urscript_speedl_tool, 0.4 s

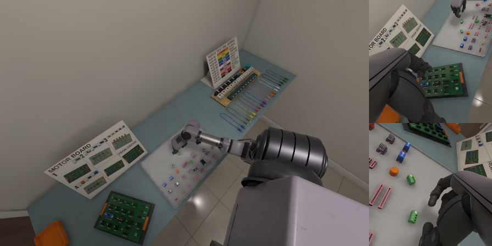R -31 866 298, 2 100 4, -85 4 -52, 16, tips 15 25 108, 23 68 110, 5 44 74, -11 40 66, -27 38 59. L -289 566 -237, 18 97 -17, 14 -20 -97, 96, tips 15 12 123, 26 -105 124, 5 -106 125, -16 -106 122, -40 -102 103. Base. Head -64 60. Camera 935, 0 87 50, 100 0 0

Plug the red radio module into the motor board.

speedl(in_tool([0.003, -0.105, 0.018, 0.00, -0.01, -0.50]), a=5) # right
rq_move(211) # right
set_thumb([0.000, 0.000, 0.000]) # right
set_index([0.000, 0.000, 0.000]) # right
set_middle([0.000, 0.000, 0.000]) # right
set_ring([0.000, 0.000, 0.000]) # right
set_little([0.000, 0.000, 0.000]) # right
speedl(in_tool([0.000, 0.000, 0.000, 0.00, 0.00, 0.00]), a=5) # left
rq_move(0) # left
set_thumb([0.000, 0.000, 0.000]) # left
set_index([0.000, 0.000, 0.000]) # left
set_middle([0.000, 0.000, 0.000]) # left
set_ring([0.000, 0.000, 0.000]) # left
set_little([0.000, 0.000, 0.000]) # left
set_base([0.000, -0.001, -0.001])
set_head([0.00, 0.00])
